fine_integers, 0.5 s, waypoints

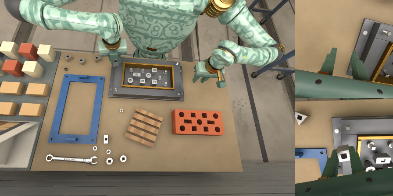R 337 -172 109, 0 -1 -100, -33 94 -1, 23. L 357 242 109, 1 0 -100, 12 -99 0, 31. Base. Camera 697 -24 691, -33 5 -94, -15 98 10
33658,-17172,10876,-5206,30967,-143,2304,35743,24159,10891,-31348,-1965,-110,3103,0,0,0

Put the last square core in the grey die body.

33066,-5736,10842,-2509,31314,42,1523,35748,24167,10890,-31374,-1969,-103,3103,-1,0,-3
